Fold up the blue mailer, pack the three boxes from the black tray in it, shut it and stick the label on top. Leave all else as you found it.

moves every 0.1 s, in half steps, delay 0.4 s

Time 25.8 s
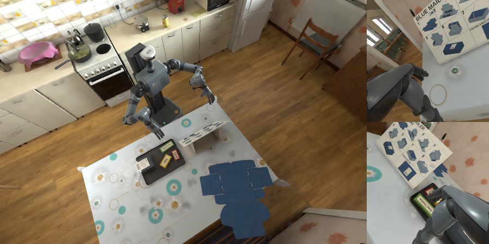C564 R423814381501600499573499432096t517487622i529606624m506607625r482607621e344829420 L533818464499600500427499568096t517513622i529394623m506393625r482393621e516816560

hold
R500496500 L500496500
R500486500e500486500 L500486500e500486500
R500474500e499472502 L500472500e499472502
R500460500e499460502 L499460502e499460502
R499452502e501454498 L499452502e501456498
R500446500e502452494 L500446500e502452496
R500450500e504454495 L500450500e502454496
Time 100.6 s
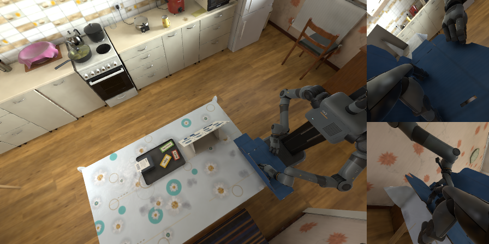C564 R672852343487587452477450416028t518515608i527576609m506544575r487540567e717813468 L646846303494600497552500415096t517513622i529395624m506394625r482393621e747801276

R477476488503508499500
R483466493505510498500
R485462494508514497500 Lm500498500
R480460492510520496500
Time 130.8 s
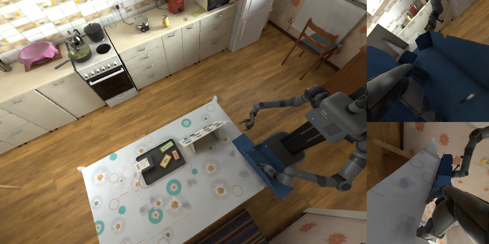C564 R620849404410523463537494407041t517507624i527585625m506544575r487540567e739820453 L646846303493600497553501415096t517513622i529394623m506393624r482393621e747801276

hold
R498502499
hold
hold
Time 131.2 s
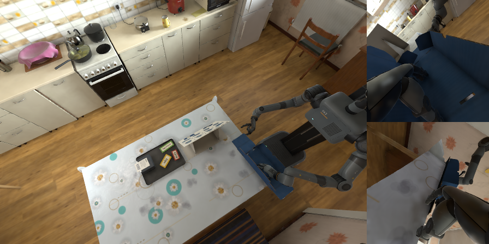C564 R622853397408514463538499407041t517507624i527585625m506544575r487540567e740820452 L646846303494600496553500415096t517513622i529394623m506393624r482393621e747801276

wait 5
R493500495
R487500490
R480496485
R474490483503500499500
R477480487504498495500
R484468491505496493500
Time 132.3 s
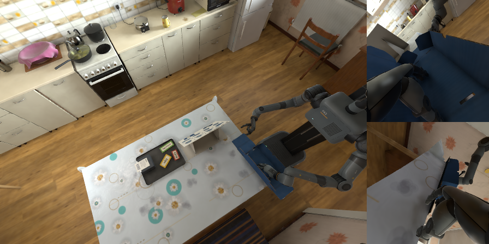C564 R621853396409515462538499407041t517507624i527585625m506544575r487540567e740820452 L646846303494600496553500415096t517513622i529394623m506393624r482393621e747801276

R488464493506494491500
R486460492508492490500t500497500i501504500
R487456490510490487500
R487454488509490484500i501504500
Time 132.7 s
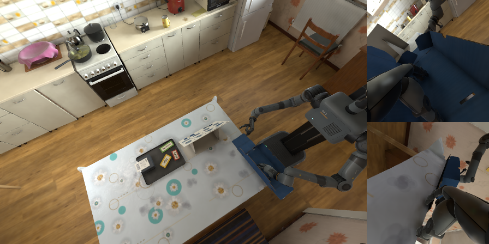C564 R617849394409517462539500408040t517507624i527585625m506544575r487540567e735820453 L646846303494600497553501415096t517513622i529394623m506393624r482393621e747801276

R489452485510488480500
R492448484512486475500t500496500i501504500
R495446481512488470500i501504500
R496446477511490468500t500495499i501506499
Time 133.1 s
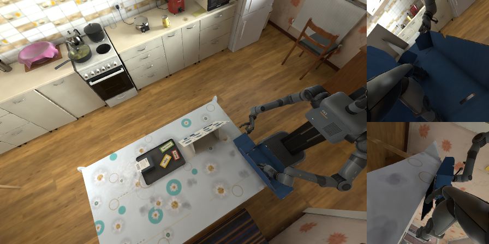C564 R615840392414527457545502411044t517505624i527588625m506544575r487540567e730818459 L646846303494600496553500415096t517513622i529394623m506393624r482393621e747801276

R501448470512490466500t500495499i501506499 Lm500507503
R505452467512492466500t500495500i501507499
R509456463512496464500t500495500i501508499
R513460458512496464500t500499500i500504500
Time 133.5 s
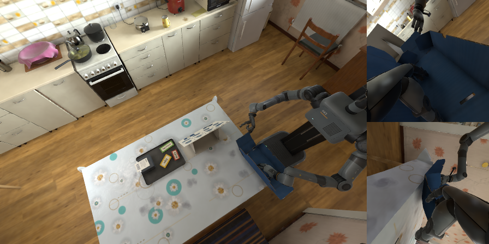C564 R614829388425546453553500415050t517501624i528593625m506544575r487540567e718814465 L646846303494600496553500415096t517513622i529394623m506393624r482393621e747801276

R515466452509496467500t500495500i501507499
R517474448508496469500t500497500i500503500
R518482449509496471500t500493499i501507498
R518488451508494475500t500495499 Lm500508502
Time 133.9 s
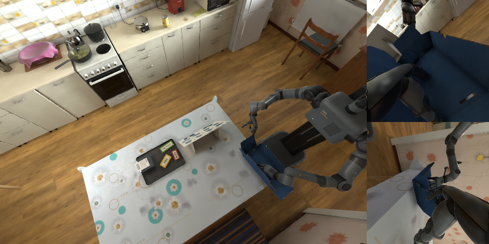C564 R616820382440565454557495418059t517496624i528600624m506544575r487540567e703810467 L646846303494600496553500415096t517513622i529394623m506393625r482393621e747801276

R513494462503496482500
R508498475501498487500i500503498
R503500486i500502499
Ri500501499
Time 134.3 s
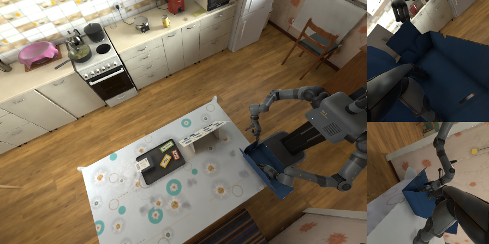C564 R622814371460582459557487419068t517490623i529606624m506544575r487540567e690806463 L646846303493600496553500415096t517513622i529394623m506393625r482393621e747801276

hold
hold
hold
hold
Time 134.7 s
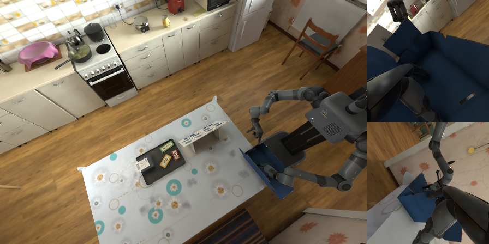C564 R624814367467585459557484420071t517487622i529606624m506544575r487540567e685805459 L646846303493600497553501415096t517513622i529394623m506393625r482393621e747801276

Lm500507502
hold
Ri500505498
Ri501506498
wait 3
Ri500501499
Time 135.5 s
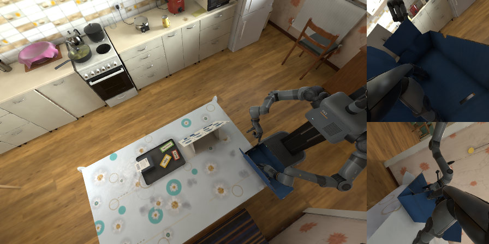C564 R624814367467585459557484420070t517487622i529604624m506544575r487540567e685805459 L646846303494600496553500415096t517513622i529394623m506393624r482393621e747801276

hold
Ri500500499
hold
hold
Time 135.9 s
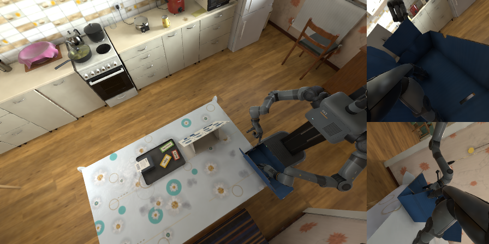C564 R624814367467585459557484420072t517487622i529608623m506544575r487540567e685805459 L646846303494600496553500415096t517513622i529394623m506393624r482393621e747801276

hold
hold
hold
hold
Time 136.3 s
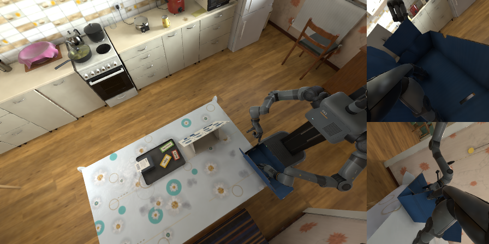C564 R624813367467585459557484420070t517487622i529603624m506544575r487540567e685805459 L646846303494600496553500415096t517513622i529394623m506393624r482393621e747801276

Ri500505498
Ri501506498
hold
R498502495503500499500
R503500488503500497500
R507500477507498492500
R512500464513498488500
R516504455520500487500i500501500
R518510449527502487500i500499500
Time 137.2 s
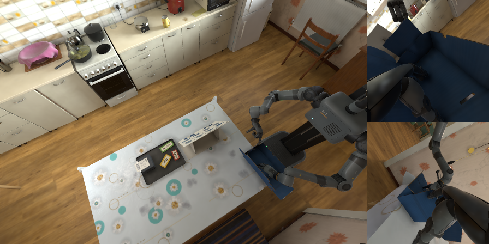C564 R624814367467585459557484420072t517487622i529608623m506544575r487540567e685805459 L646846303494600496553500415096t517513622i529394623m506393624r482393621e747801276

R519516447531504489500
R517524453532506491500
R511526461527506496500i500501500
R505522476520504499500
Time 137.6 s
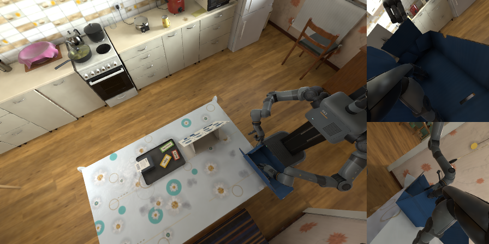C564 R627814360473591468557488419072t517487622i529608623m506544575r487540567e679803455 L646846303494600496553500415096t517513622i529394623m506393624r482393621e747801276

R497510497506502500500
R486492524488500504500
R475484546474496505500
R468486558472494506500i500499500
